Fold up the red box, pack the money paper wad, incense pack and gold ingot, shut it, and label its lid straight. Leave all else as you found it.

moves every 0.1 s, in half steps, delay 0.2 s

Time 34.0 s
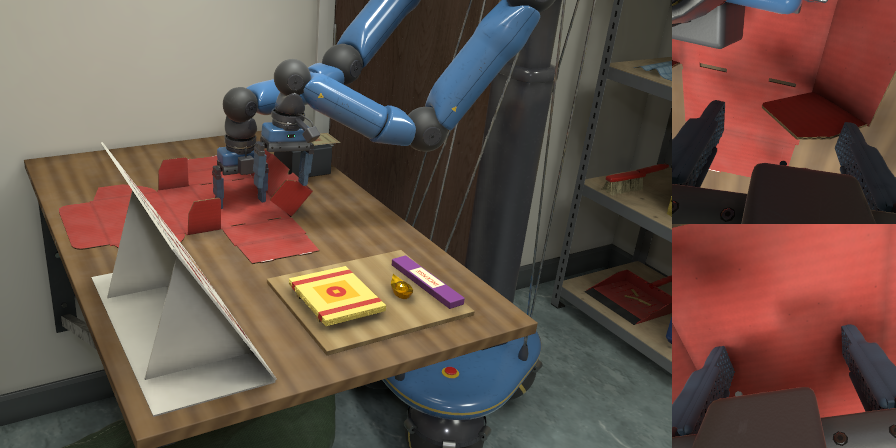C526 R454680642500600500410500456092e508612699 L473659622492600496589509545094e552629641

L456522480
L466526483
L479526489
R505528502 L489522493
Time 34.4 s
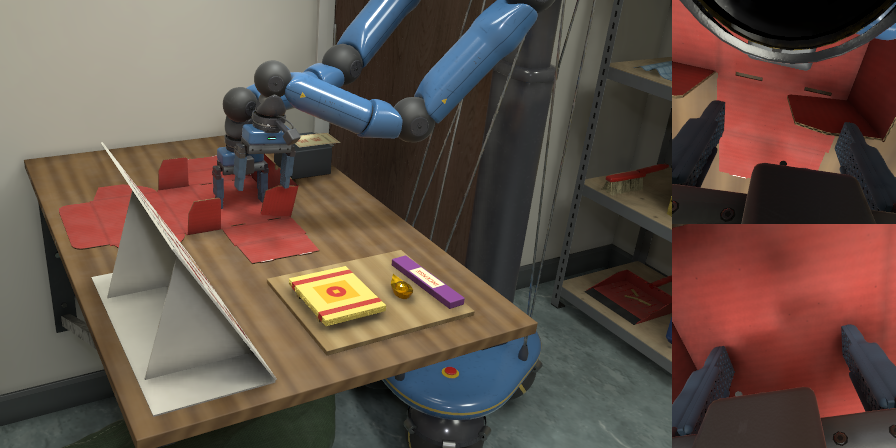C526 R454680642500600500410500456092e508612699 L466660619492600496589509545094e545623639

hold
hold
R505522502
R503484501
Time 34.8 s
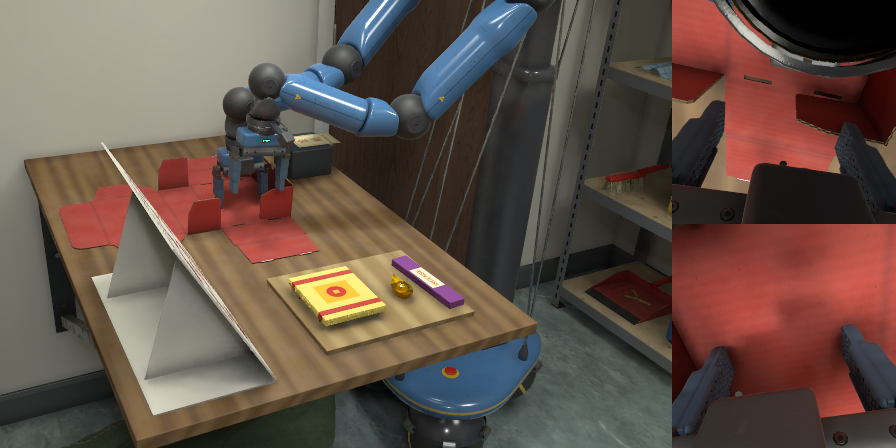C526 R454680642500600500410500456092e508612699 L465660618491600496589509545094e544623638

R503442501
R499420498497500503500
R505432502
R508442503499500503500
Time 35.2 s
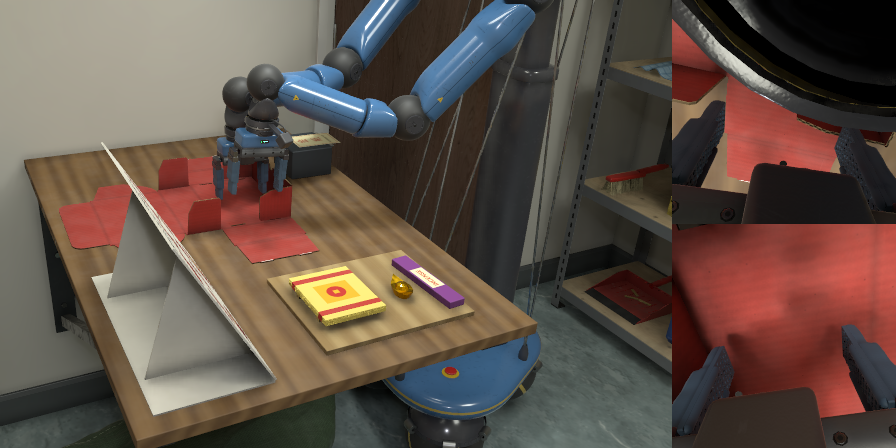C526 R454668642499600499410499456092e509614701 L464661618492600496589509545094e544623638

R510448505500500504500
R536462516498500505500
R557482527496500506500
R543518522
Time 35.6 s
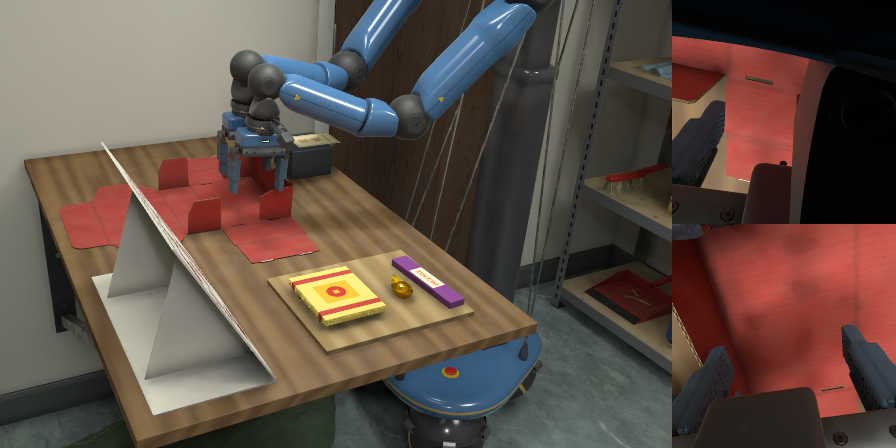C526 R459658644496600498410495456092e513619703 L464661618491600496589509545094e544623638

R514554510
R495580498503500497500
R486588492504500494500
R487570494505500492500
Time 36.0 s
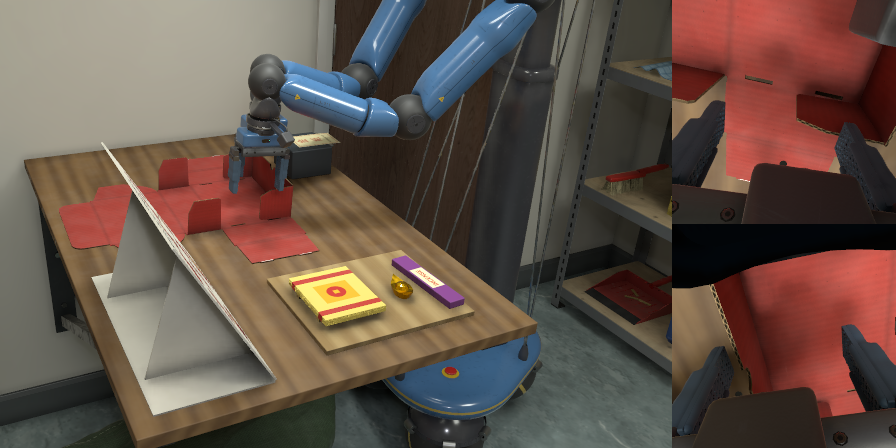C526 R463670647496600498410495456092e519625707 L465660618491600496589510545094e545623638

R490546497503500492500
R495526498
R497516499
R497514499500500500500
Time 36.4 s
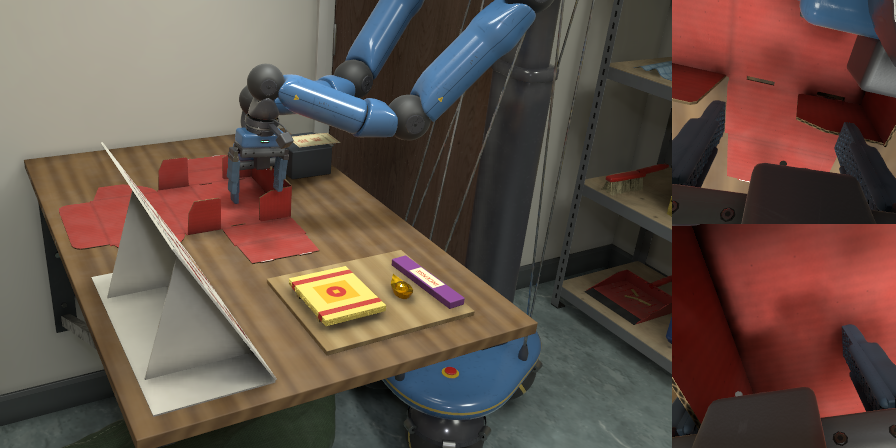C526 R462679646500600500410500456092e516622705 L464661618491600496589510545094e544623638

R497514499
R500518500
R500522500 L503514501
R500522500 L501496502
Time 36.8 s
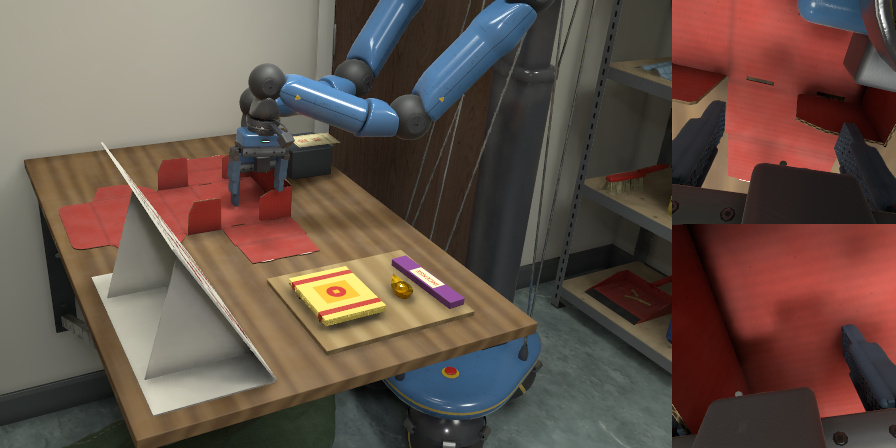C526 R462680646499600499410498456092e516622706 L465660618491599496589510545094e545623638

L495480498
R503522501 L464482479499500498500
L435496465501500497500
L425506460503500497500
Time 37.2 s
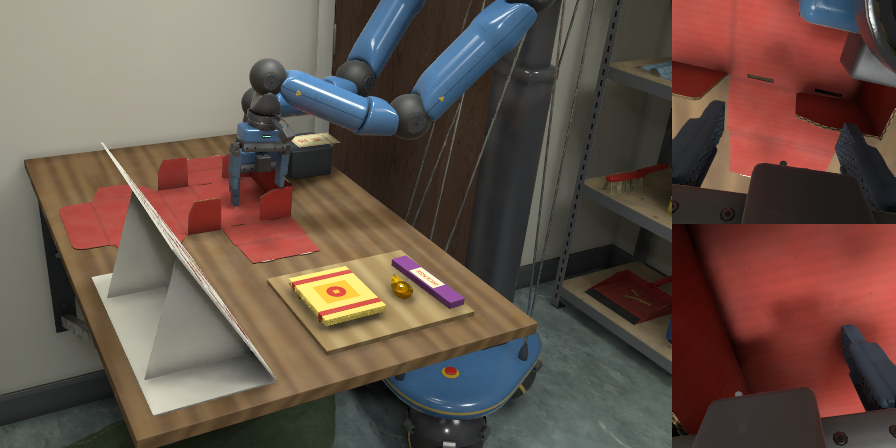C526 R462680646498600499410497456092e516623706 L462657617491600495589510545094e542620638

L428508461503502497500
L431504464515502507500
L433500465534504521500
L444510466531502527500
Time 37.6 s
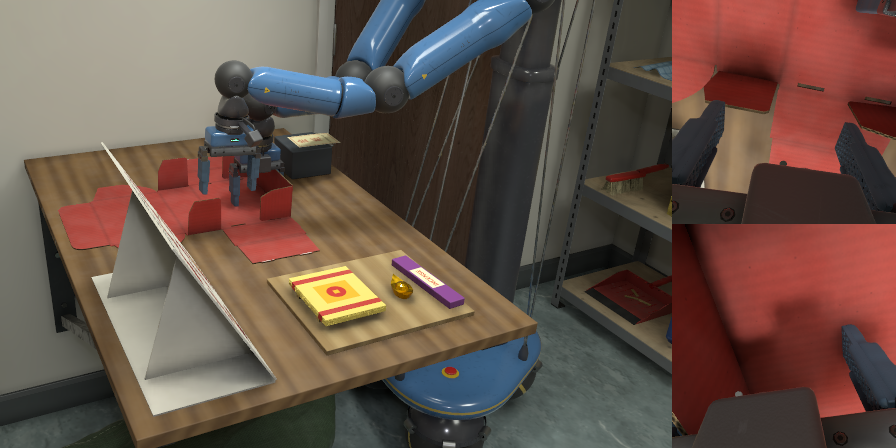C526 R462680646498600499410497456092e517623706 L447658609491600501589507544094e528602630

L468550478493498515500
L486584492464496505500
L494588502464496507500
L498572501478498509500
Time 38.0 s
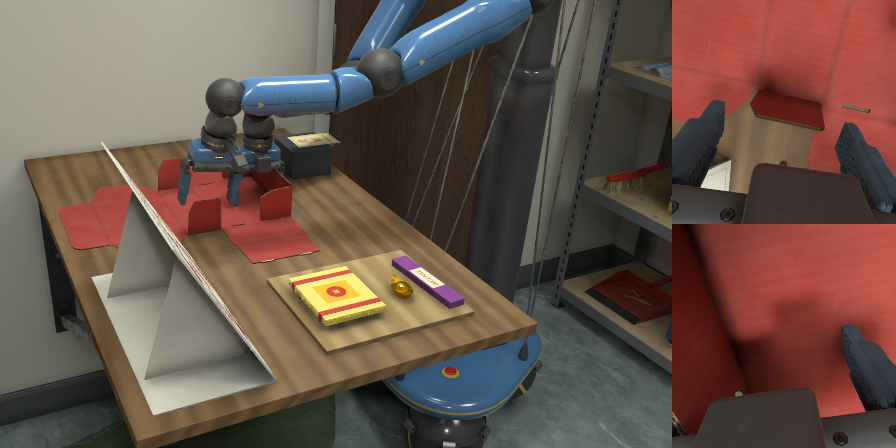C526 R462680646497600499410497456092e517623706 L440667605480598501588518544094e526598628

L504542500489498500500
L510512503495498493500
L514490508502498489500
L519478510508500486500
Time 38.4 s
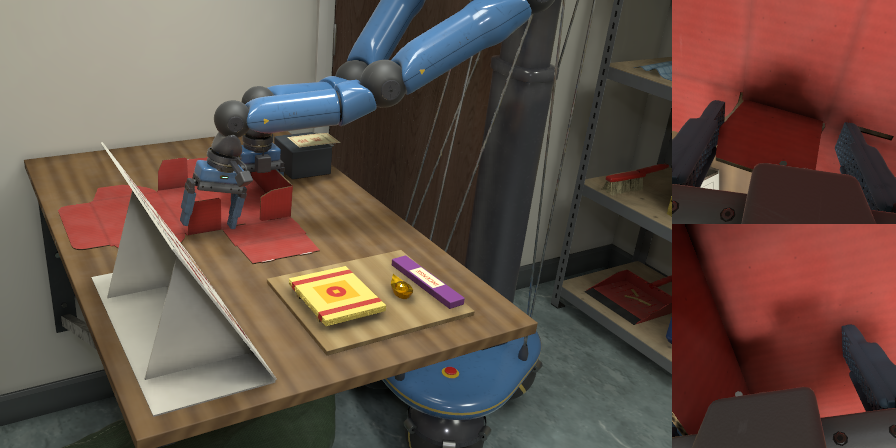C526 R462680646497600499410497456092e517623706 L441675605479597490587524543094e529604632

L521470511508500486500
L524466512507500485500
L532470516509500484500
L535472519508502482500
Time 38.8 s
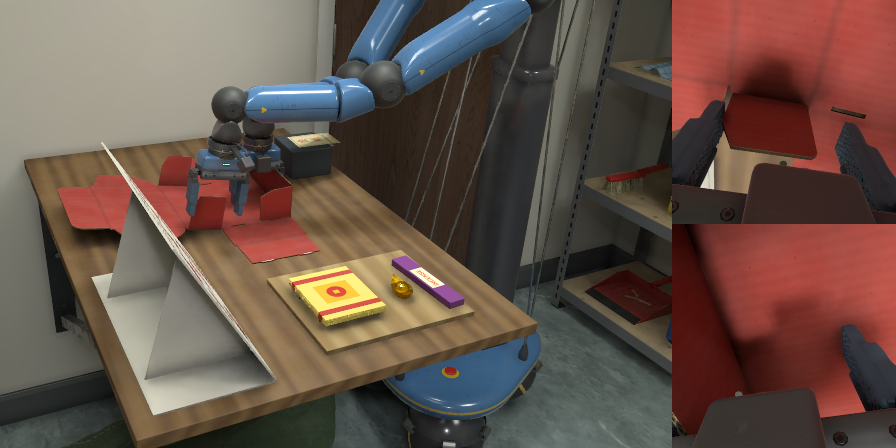C526 R462680646498600499410497456092e517623706 L446666608489599494589513544094e529604632

L540480521508502482500
L540486521509500484500
L543496522506500487500
L545502522
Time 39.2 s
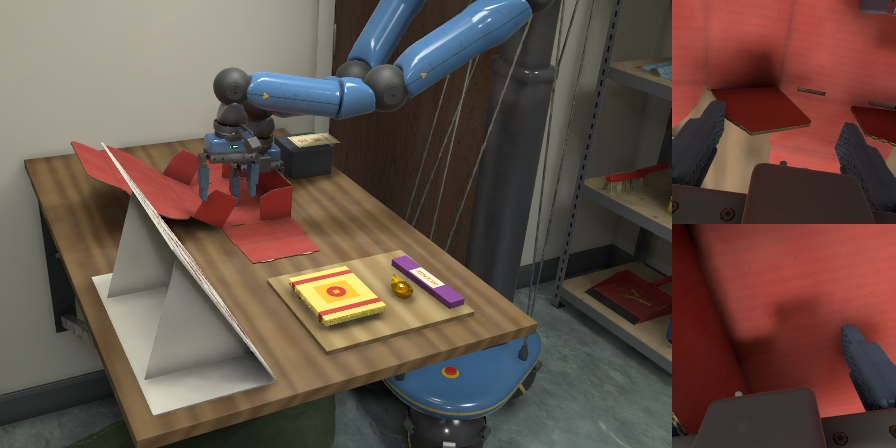C526 R462680646498600499410497456092e517623706 L453660612496600499590504544094e531607633

L545510522
L540516521502500495496
L532524518
L524526512504500494474
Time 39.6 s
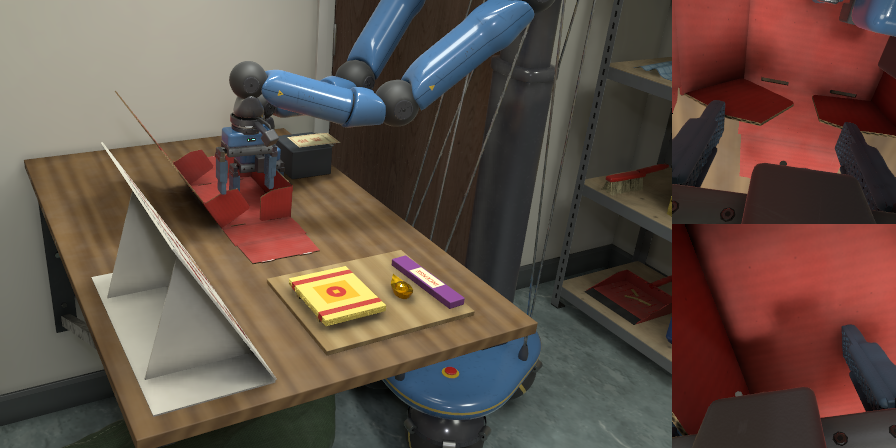C526 R462680646497600499410497456092e516623706 L463659617497600499590503544094e538617636

L515526507
L508524503
L503518501
hold
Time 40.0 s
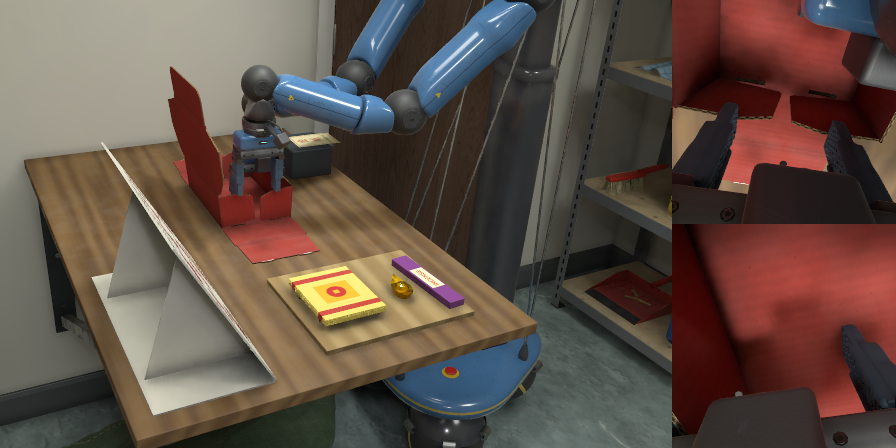C526 R462680646498600499410497456092e516623706 L466662619499600500590501544068e542620637

hold
R502488499500500500500
R503452501497500503500
R498420505
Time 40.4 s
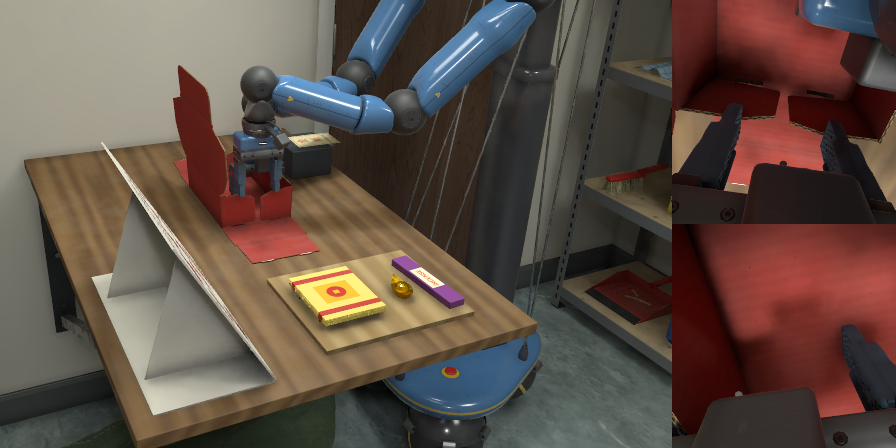C526 R462678646496600498410496456092e517624706 L466662619499600500590501544068e541620637

R495412515
R485424527504500494500
R476446537507504491460
R472472534503526492460
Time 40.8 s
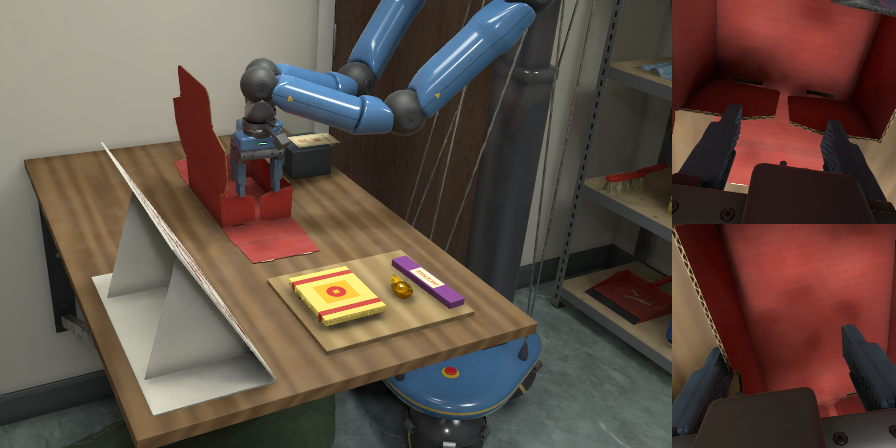C526 R460660651498600499410497456092e516623707 L466662619499600500590501544068e541620637

R471492526500548496460
R472500523501558497500
R472502523502562499500
R474502523500562500500
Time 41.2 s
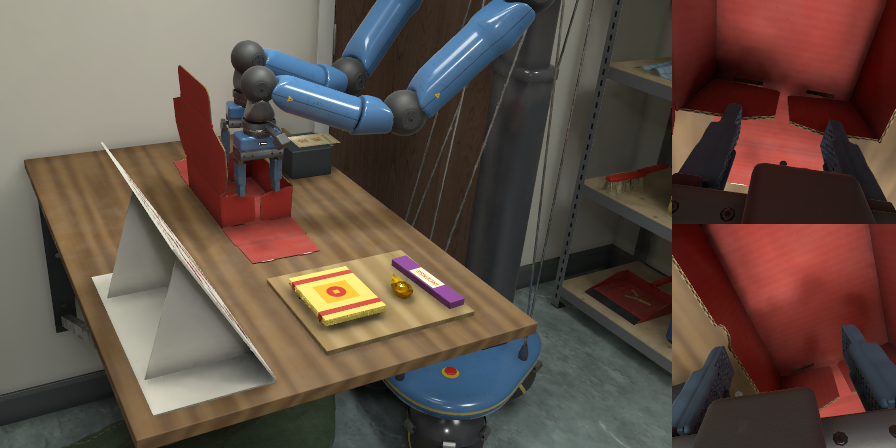C526 R455658657500600500401500485092e511621709 L466662619499600500590501544068e542620637

R472500523500560500500
R472502523500560500460
R472502523500560500469
R472500523500560500500
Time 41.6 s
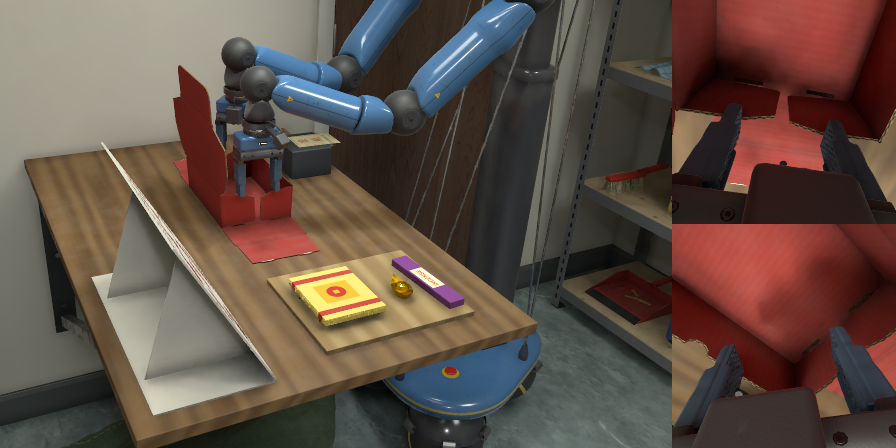C526 R449658663500600500407500538053e509621711 L466662619499600500590501544068e542620637

R471500524500560500500
R472502521502560499500
R472502521502560499500
R472502523500552500500
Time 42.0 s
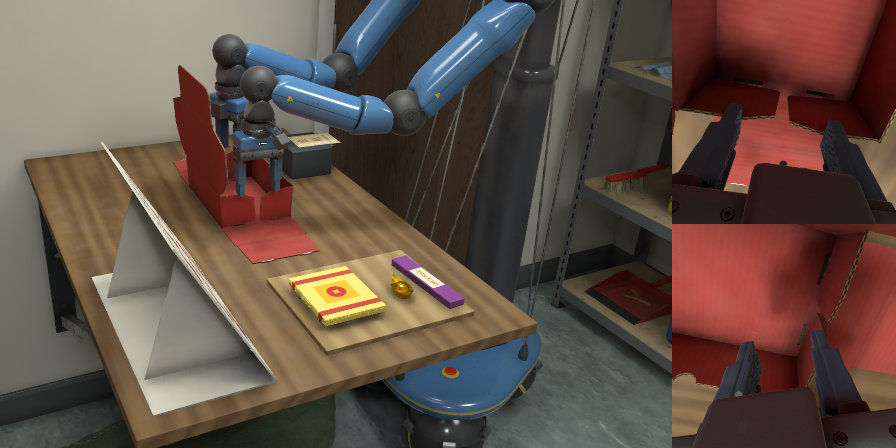C526 R444658668500600500430500572044e506620713 L466662619499600500590501544068e542620637

R476508522500540500500
R483544513500522500500
R493580503500506500480
R500590500
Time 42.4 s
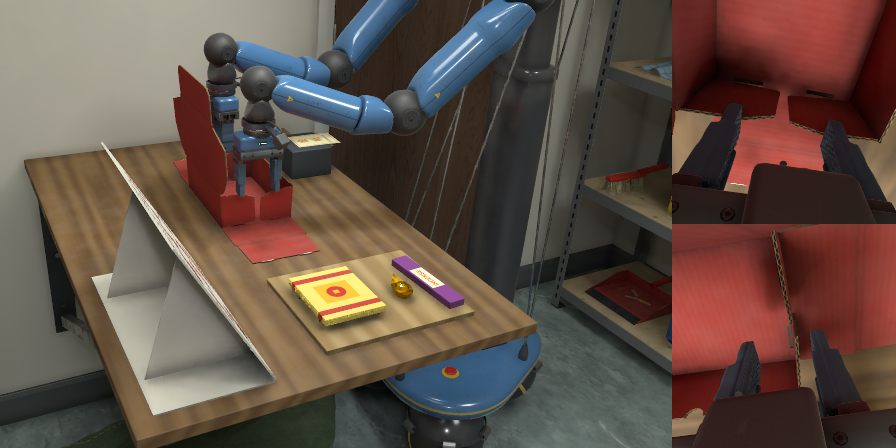C526 R439664672500600500455500590044e504619715 L466662619499600500590501544068e542620637

R499578498501500502460
R499554498501500502460
R499532498500500500460
R499518498
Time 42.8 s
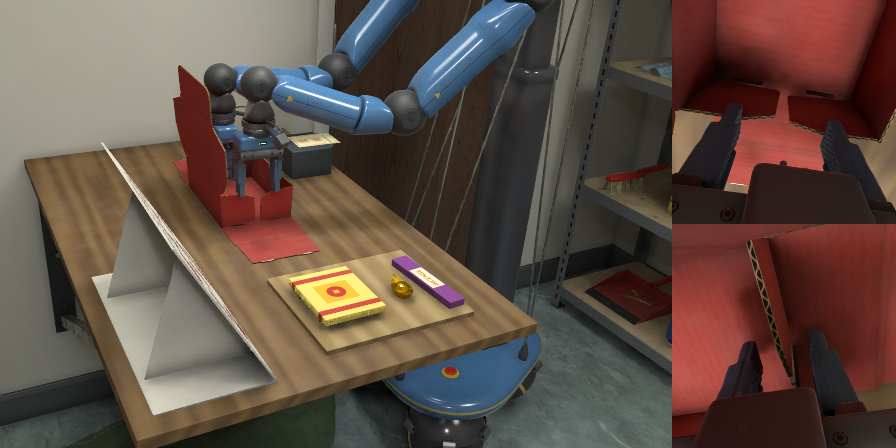C526 R439678672500600500456500590019e505621716 L466662619499600500590501544068e542620637

R497512499
R497512499
R497516499
R497520499
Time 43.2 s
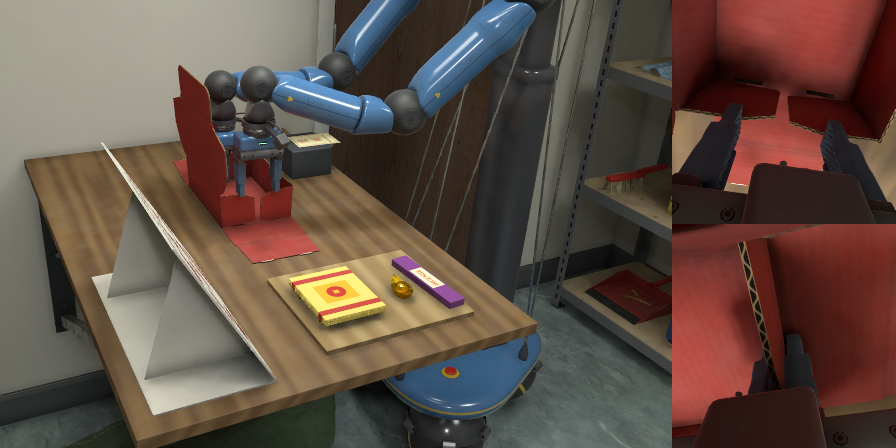C526 R439679672500600500456500590006e505621716 L466662619499600500590501544068e541620637

R498522501 L500512500
L500496500
L502480495499496498460
L509476473500476500460
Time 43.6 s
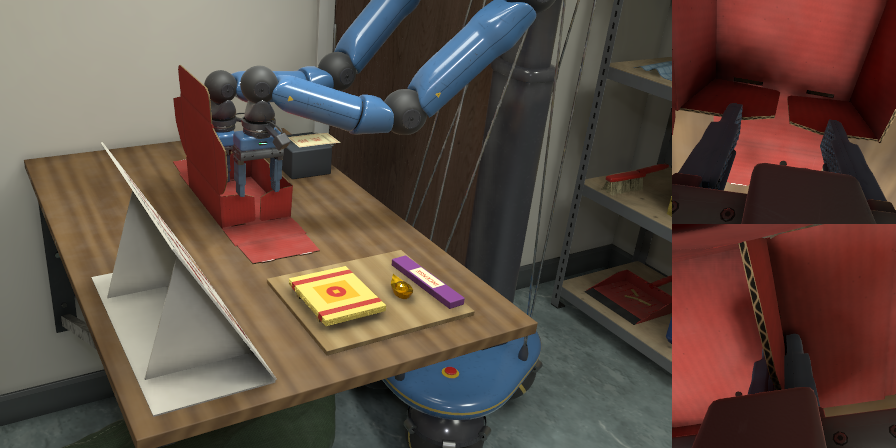C526 R439679672500600500456500590006e505621716 L466660619500600500589500545068e541620637

L519488448500454500460
L525498437501444497500
L525498437501442497460
L525502437500442500460
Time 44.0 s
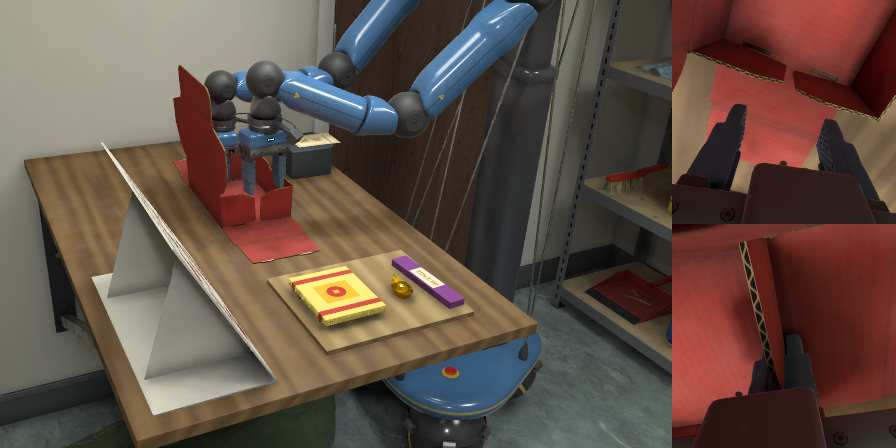C526 R439679672500600500456500590006e505621716 L472657608500600500569500573040e543620633

L525506437498442501468
L526512439500442500500
L527520441501442497500
L525528441501442497500
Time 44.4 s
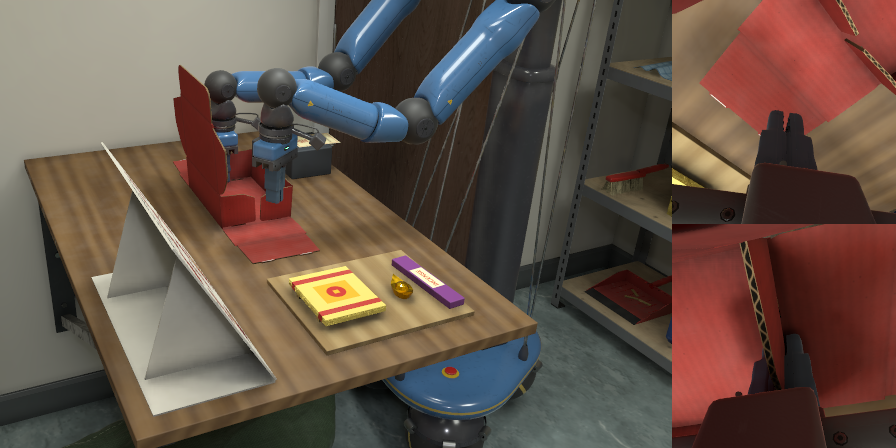C526 R439679672500600500456500590006e505621716 L478658596499600500535500594000e547622627

L521532443499442498500
L521538447498442501500
L519546454500444500500
L513556465500444500500
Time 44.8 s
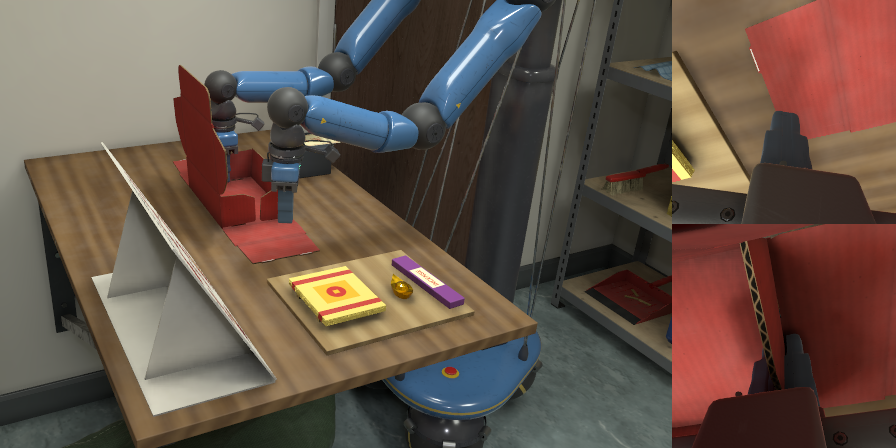C526 R439679672500600500456500590006e505621716 L484666582500600500485500599000e551623622

L506558476499446498500
L502540489499466498500
hold
hold
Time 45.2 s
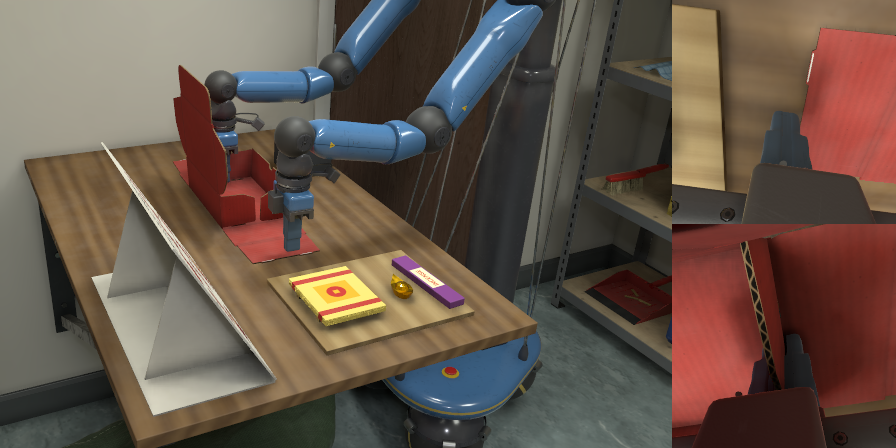C526 R439679672500600500456500590006e505621716 L486675578500600500455500589000e553623621

L496502500
R498522501
hold
L495504498
L493506498
hold
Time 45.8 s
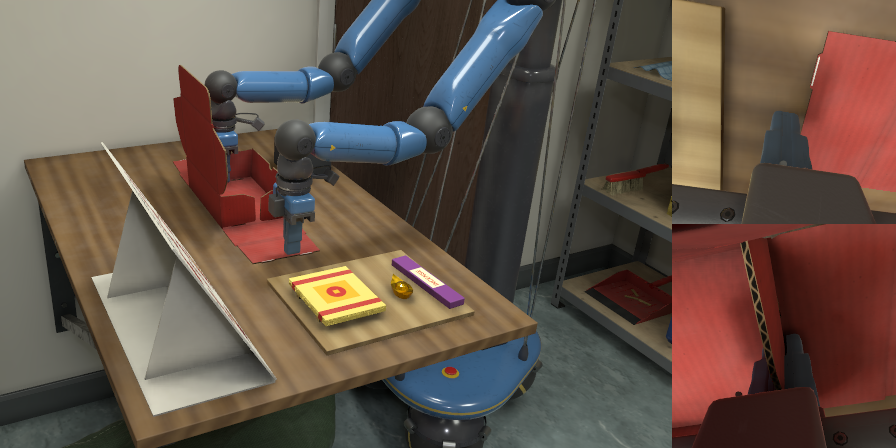C526 R439679672500600500456500590006e505621716 L486675578500600500455500589000e553623621

L493504498
hold
hold
L497520503500498500500
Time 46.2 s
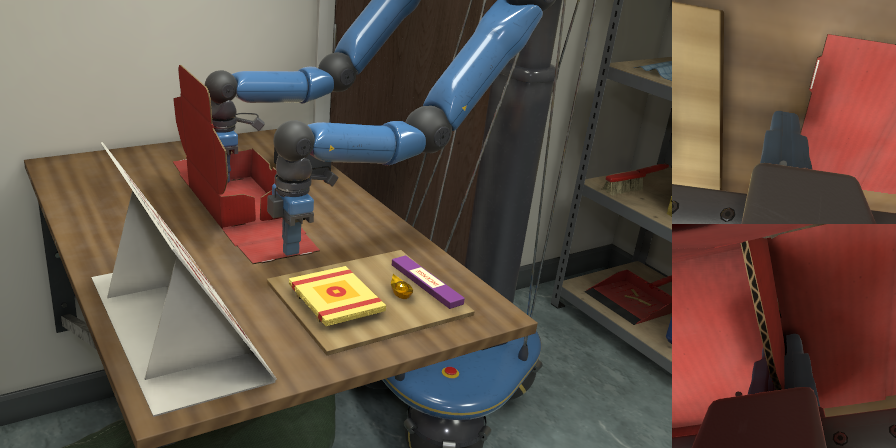C526 R439679672499600500456500590006e505621716 L486675578500600500455500590000e552623621

L497534508
L495530508
L491516505
L490508508
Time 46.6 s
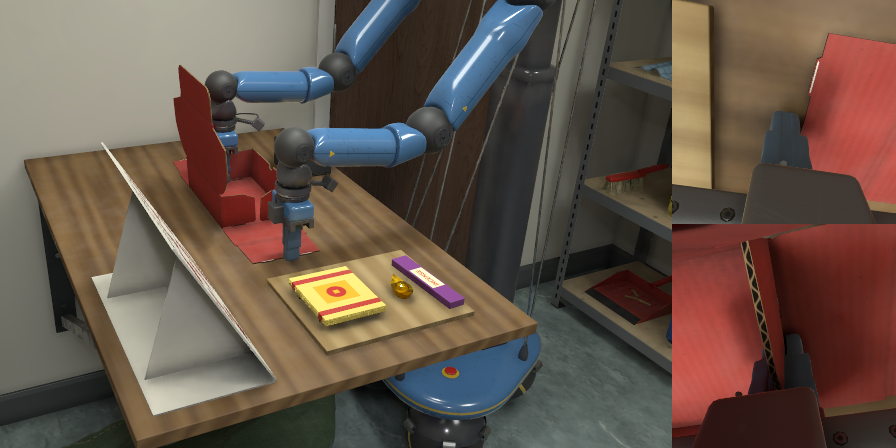C526 R439679672499600500456500590006e505621716 L486680579500600500455500589000e553624621

L491504510502500499500
L492498507508500503500
L492490507515500507500
L494484507523500510500
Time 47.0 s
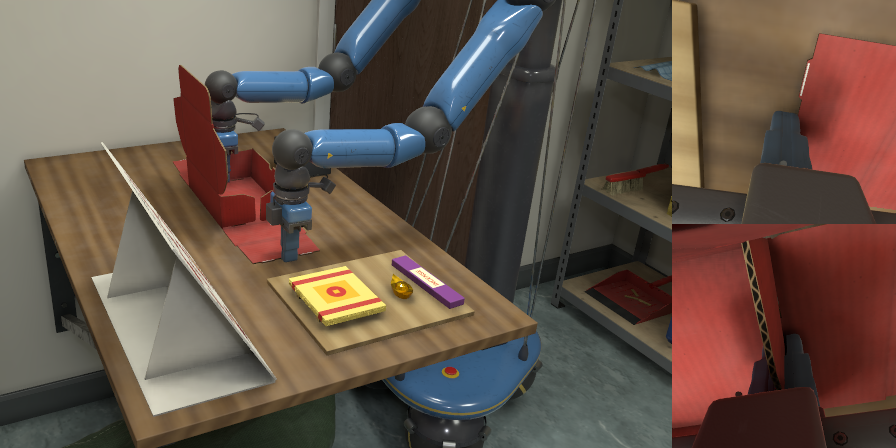C526 R439679672499600500456500590006e505621716 L485680581498600504454496589000e553624622

R499522503 L492478507529500515500
L491476510532500518500
L490476512534500517500
L487474518531502514500
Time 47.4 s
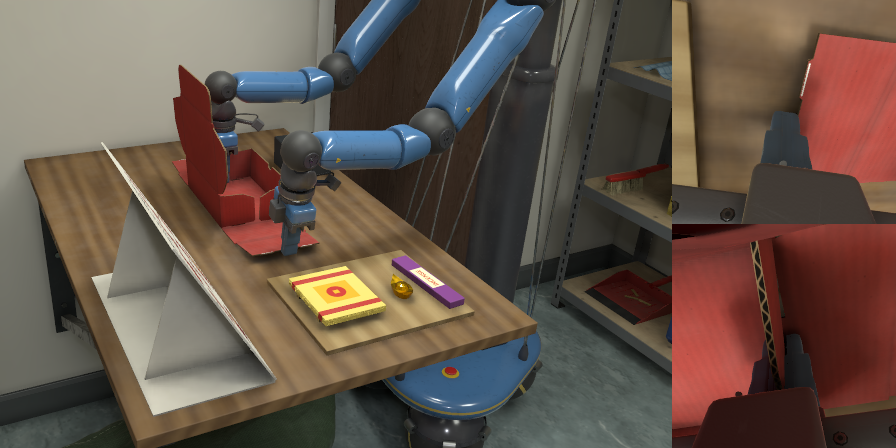C526 R439680671499600500456500590006e505621716 L484675582488597522456475586000e555623617

L485472523527502513500
L480478531524500512500
L477484541523500509500
L472492549518500508500
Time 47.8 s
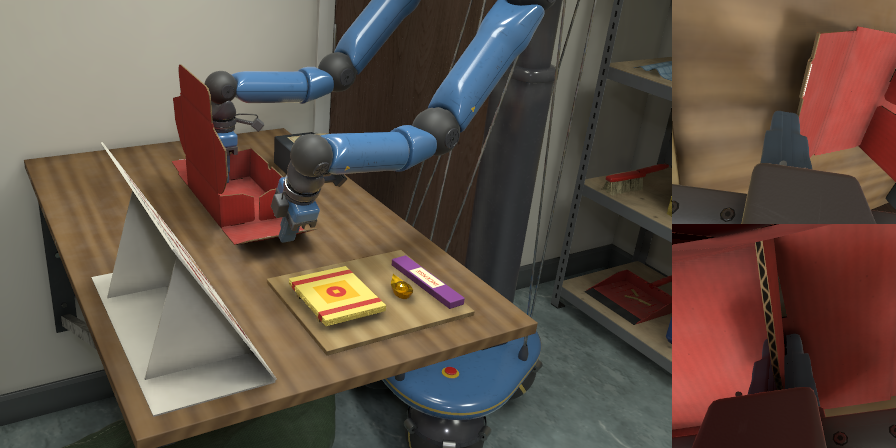C526 R439680671499600500456500590006e505621716 L482669585478589541460454579000e555621613

L469500554515500507500
L471508554
L476506543
L483518530
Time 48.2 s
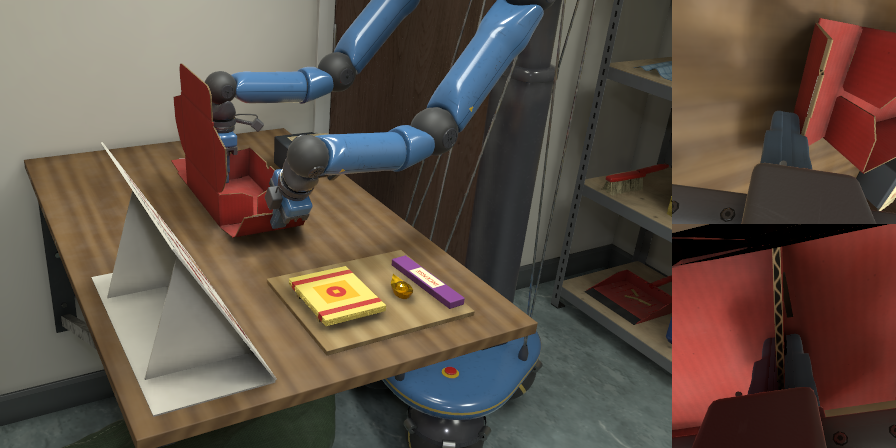C526 R439680672499600500456500590006e505621716 L477668595475583549462445574000e555622615

L494532507
L500538494
L502540489
L503538490497500499500
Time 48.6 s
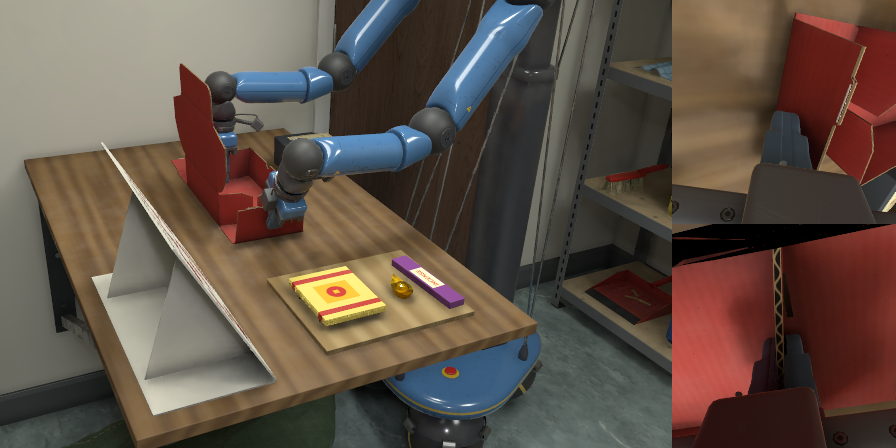C526 R439680672499600500456500590006e505621716 L476674598475583550462444574000e554622617

L500532494495500498500
L497510499492500497500
L495486504489500493500
L493472509484500491500
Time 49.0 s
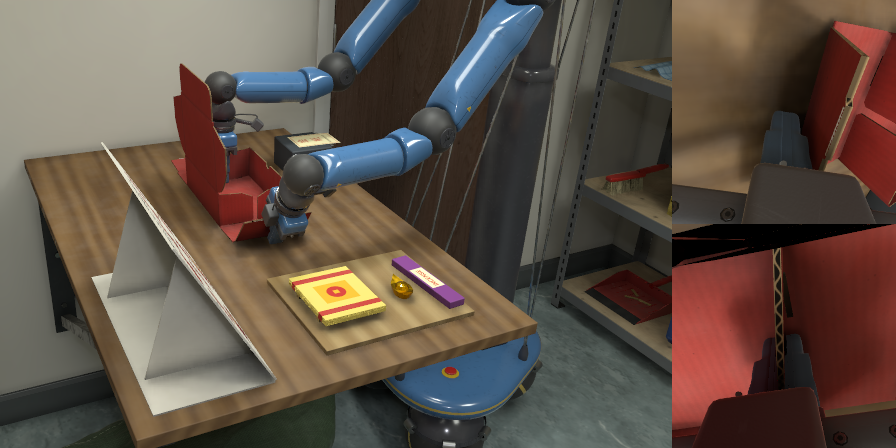C526 R439680672499600500456500590006e505621716 L476678597476585546461448576000e554622617

L490466512481500490500
L487464518481500490500
L484462521481500490520
L484464521486500490500
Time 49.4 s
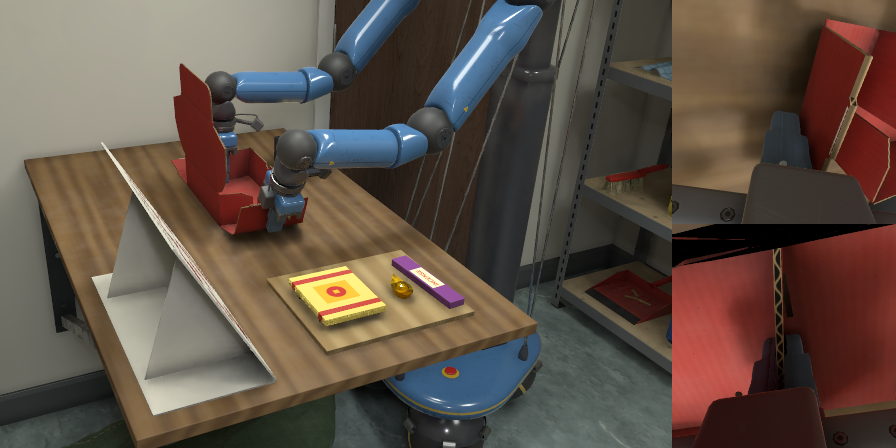C526 R439680672499600500456500590006e505621716 L475670601482593534458462583000e553624621

L486468520492500495540
L486474520497500499540
L486480520503500501540
L483486528508500503540
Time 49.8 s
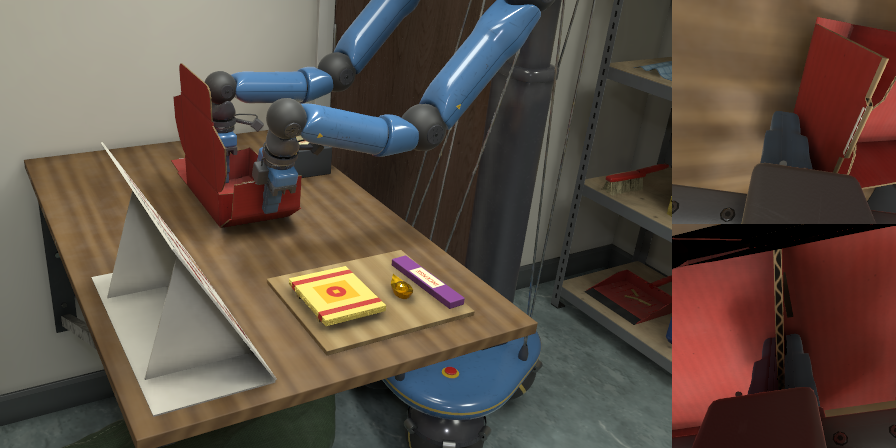C526 R439680672499600500456500590006e505621716 L473663604485595528457468585012e550623625

L479490536509500507540
L471496547500500517500
L464502557488500526500
L463510559480500525500
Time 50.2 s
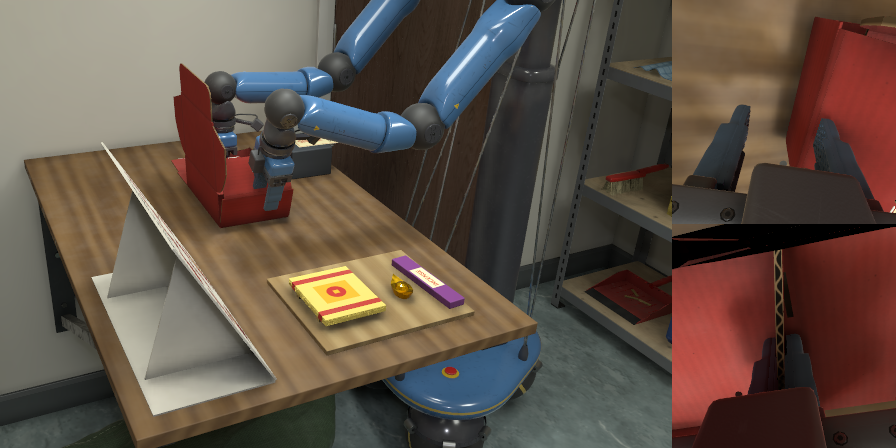C526 R439680672499600500456500590006e505621716 L468660612478593531460463583067e551625628

L466514556474498521500
L477518536475496512500
L488522513480496503500
L492524501480496499500
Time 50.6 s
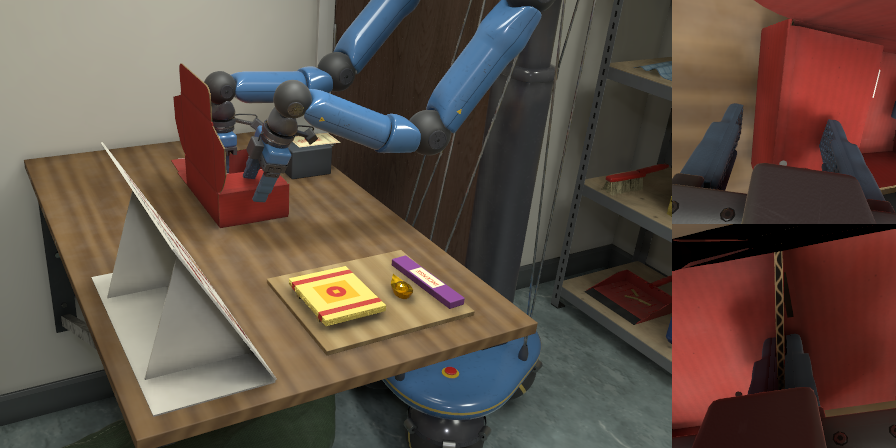C526 R439680672500600500456500590006e505621716 L462662623464592514463472589067e556631638

L495524498478494498500
L496532495473490497500
L495538491471490496464
L495544481475492497500
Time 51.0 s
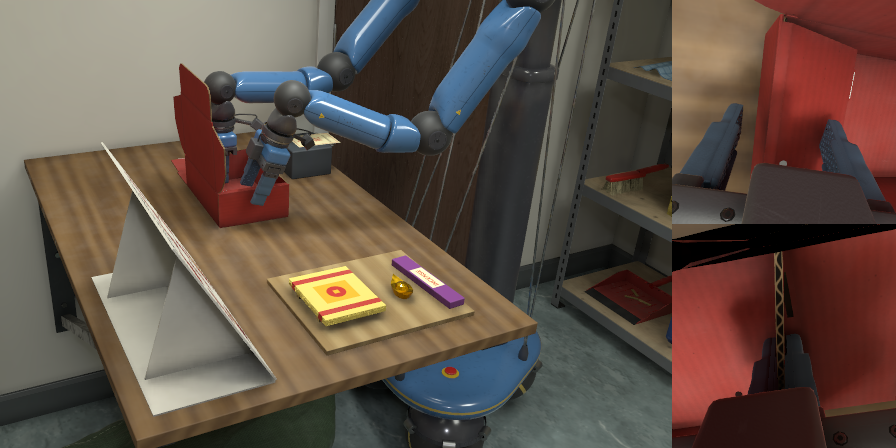C526 R439680672500600500456500590006e505621716 L462667623465593496458488590067e557632642

L498546471484494497460
L503536473493498498460
L506524481498500501464
L506518483499498498460
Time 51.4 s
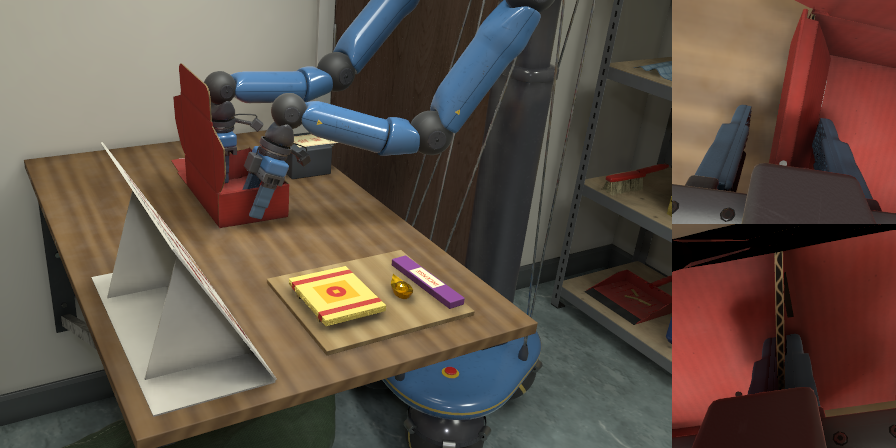C526 R439680672499600500456500590006e505621716 L461675619465592484455499589033e558633644

hold
hold
L503516490
L500516496497500497496
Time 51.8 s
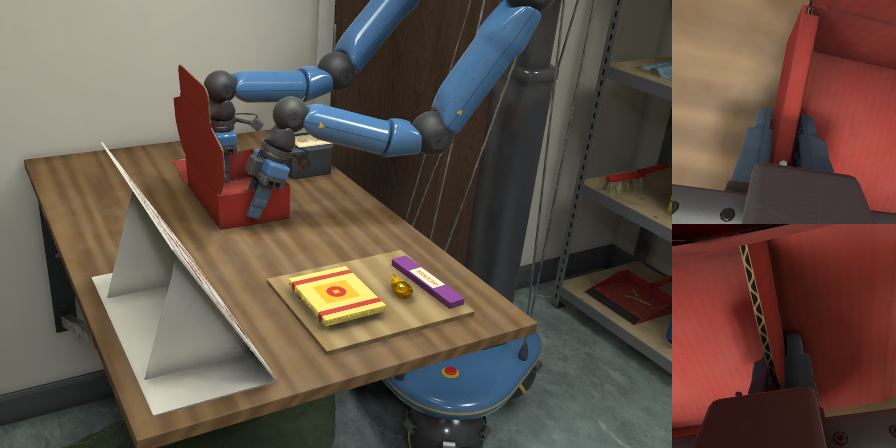C526 R439680672499600500456500590006e505621716 L462675618465592484455499589013e559633643

L500520496
L500524496
L500530496
L503534497
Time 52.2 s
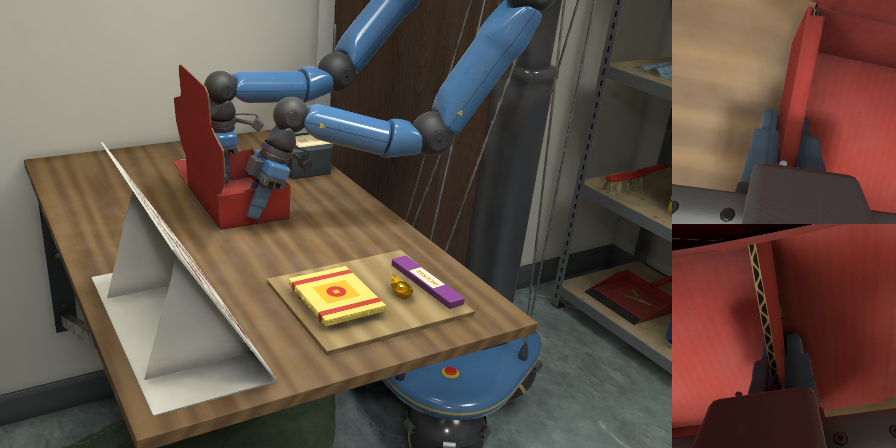C526 R439680672499600500456500590006e505621716 L462675617465592483455500590014e559633643

L504540499
L506544498
L506544498
L506542498
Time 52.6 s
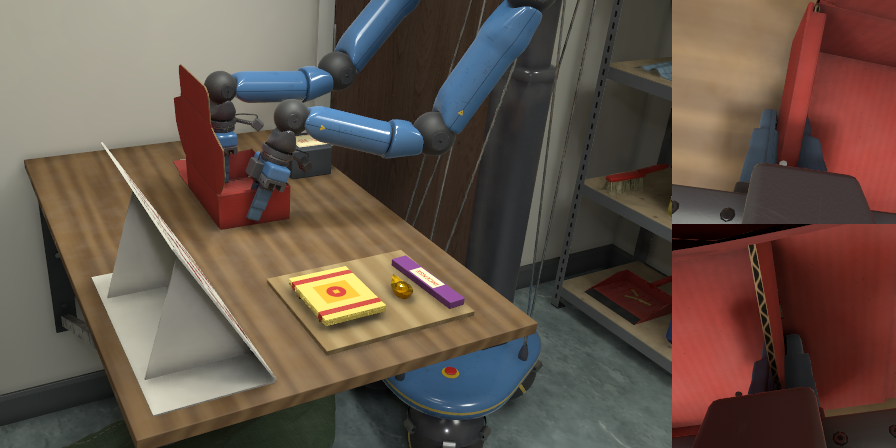C526 R439680672499600500456500590006e505621716 L462677618465592483456500590015e559633643

L506540498
hold
hold
hold
